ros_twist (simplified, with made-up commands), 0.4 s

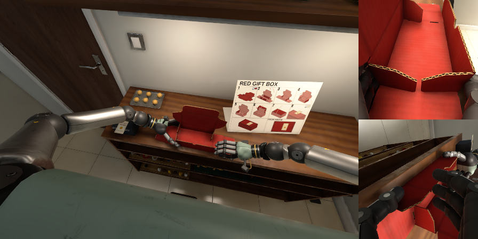R 411 -139 59, 3 85 -53, 10 53 84, 39, tips 0 -29 145, 23 28 147, 0 28 146, -23 28 146. L 491 83 32, 2 -90 -43, -100 -1 -1, 118, tips 0 72 146, 23 -68 147, 0 -63 147, -23 -63 147. Base. Head 11 55. Camera 124 13 707, 56 11 -82, 19 -98 0

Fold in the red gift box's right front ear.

right_twist: {linear: {x: 0.110, y: 0.040, z: -0.006}, angular: {x: 0.00, y: 0.02, z: 0.00}}
right_gripper: {position: 0.039}
right_thumb: {thumb_x: 0.000, thumb_y: 0.000, thumb_z: 0.000}
right_index: {index_x: 0.000, index_y: 0.000, index_z: 0.000}
right_middle: {middle_x: 0.000, middle_y: 0.000, middle_z: 0.000}
right_ring: {ring_x: 0.000, ring_y: 0.000, ring_z: 0.000}
left_twist: {linear: {x: 0.001, y: 0.000, z: 0.000}, angular: {x: 0.00, y: 0.00, z: 0.00}}
left_gripper: {position: 0.101}
left_thumb: {thumb_x: 0.000, thumb_y: 0.000, thumb_z: 0.000}
left_index: {index_x: 0.000, index_y: 0.011, index_z: 0.002}
left_middle: {middle_x: 0.000, middle_y: 0.004, middle_z: 0.001}
left_ring: {ring_x: 0.000, ring_y: 0.000, ring_z: 0.000}
cmd_vel: {linear: {x: 0.000, y: 0.000}, angular: {z: 0.000}}
head: {pan: 0.00, tilt: 0.00}
